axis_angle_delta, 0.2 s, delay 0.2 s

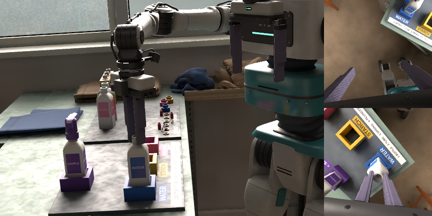R 581 -24 170, 0 0 -100, -8 100 0, 25. L 361 187 333, 0 0 -100, 0 -100 0, 128. Base. Camera 1236 1092 610, -53 -80 -27, -82 57 -6

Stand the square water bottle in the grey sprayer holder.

right position: 0.0 0.0 -1.1; gripper: 4.1
left position: 0.0 0.0 0.0
base: 0.0 0.0 0.0
